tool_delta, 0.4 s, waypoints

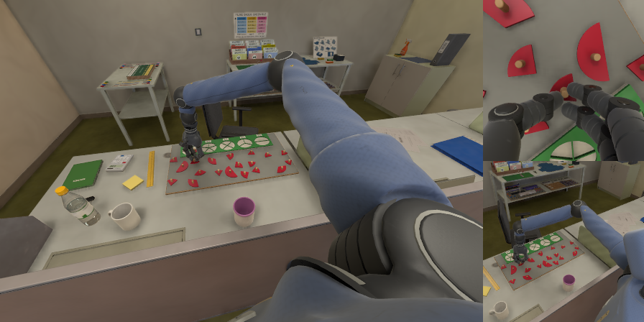R -263 661 761, -7 100 3, -84 -7 54, 0, tips 0 -12 177, 15 14 179, -15 8 177. Base. Head -34 42. Camera 725, 0 67 74, 100 0 0

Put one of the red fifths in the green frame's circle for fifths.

R431505486503504504500t500504499i500494498m500501500 B500500500 E501500
